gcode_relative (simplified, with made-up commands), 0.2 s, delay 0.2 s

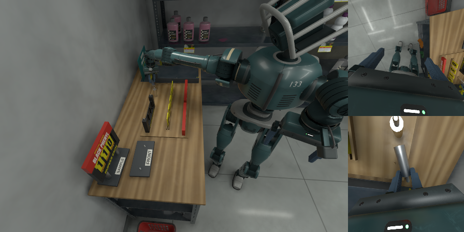R -22 -785 83, 15 2 -99, 75 -65 10, 24. L 410 79 418, 0 0 -100, 0 -100 0, 110. Base. Camera 772 -80 863, -54 -36 -76, -50 87 -5

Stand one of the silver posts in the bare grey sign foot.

T1 G91 G1 X16.2 Y12.3 Z38.1 A-0.5 B0.6 C0.0 S0.5
